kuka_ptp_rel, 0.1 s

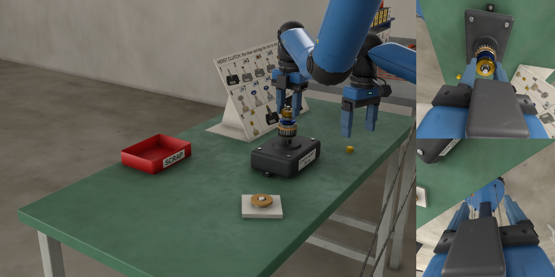R joints -25 -7 113 0 -106 24, 361 -85 157, 0 1 -100, 1 -100 -1, 80. L joints -24 28 70 0 -98 134, 556 -1 169, 0 0 -100, 94 33 0, 40. Torso joints 845. Base. Camera -533 915 650, 80 -47 -37, -51 -86 -1

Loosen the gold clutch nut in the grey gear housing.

L: PTP_REL {A1 0.00, A2 -0.01, A3 0.03, A4 0.00, A5 -0.03, A6 10.98}
L: GRIP(30.8)
